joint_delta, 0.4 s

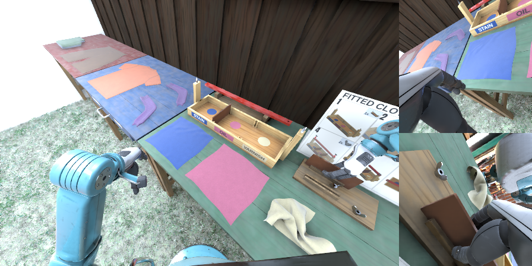R joints 44 60 -30 38 94 -109 -167, 370 -547 844, 26 22 -94, -64 77 0, 14, tips 16 32 124, 21 61 126, 4 61 126. L joints 14 10 -20 144 -1 -114 22, 376 169 939, -3 0 -100, -100 0 3, 96, tips 15 12 123, 21 -106 124, 4 -106 125. Torso joints 316. Base. Head -5 48. Camera 144 -6 1370, 67 -5 -74, -8 -100 0

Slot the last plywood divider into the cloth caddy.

R502499499498499499499486t499507500i500493500m500490500 B500500500
